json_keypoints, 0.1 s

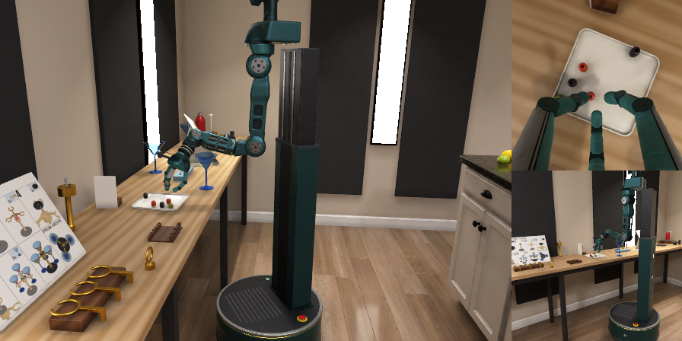R 460 -58 76, 38 -7 -92, -59 -79 -18, 28, tips 0 -23 153, 19 11 153, -19 11 153. Base. Camera 775 1612 593, -38 -89 -25, -92 39 1
{"arm": {"points": [414.7, -50.3, 187.2, 474.2, -39.2, 80.8, 445.9, -77.0, 71.9], "thumb": [0.0, -22.7, 152.6], "index": [19.3, 11.1, 152.5], "middle": [-19.0, 10.9, 152.6]}, "base": [0.0, 0.0, 0.000]}

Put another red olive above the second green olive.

{"arm": {"points": [418.5, -40.2, 182.1, 478.7, -26.9, 76.4, 451.7, -65.3, 67.0], "thumb": [0.0, -21.9, 151.9], "index": [19.2, 10.9, 152.9], "middle": [-18.9, 11.3, 152.5]}}
